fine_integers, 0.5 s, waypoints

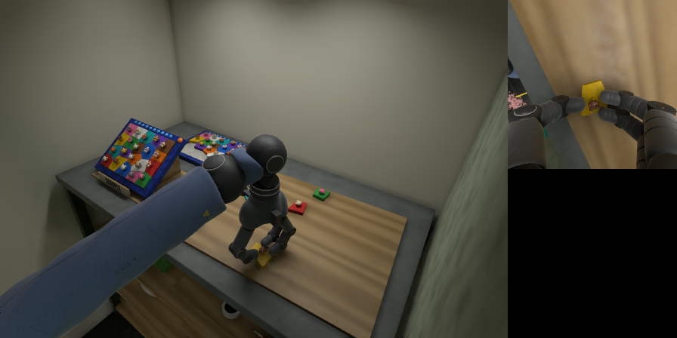R 453 -589 25, 0 0 -100, 74 -67 0, 20, tips 0 -22 159, 15 20 160, -15 21 160. Base. Camera -20 -671 563, 82 18 -54, 23 -97 2
45328,-58892,2523,-28688,-12773,-26,2009,0,-2210,15874,1517,2040,15987,-1517,2058,16030,0,0,0

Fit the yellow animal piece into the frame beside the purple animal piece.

45294,-58899,2049,-28713,-12786,-37,1448,0,-1722,15919,1517,1616,16062,-1517,1630,16057,-1,-3,-3
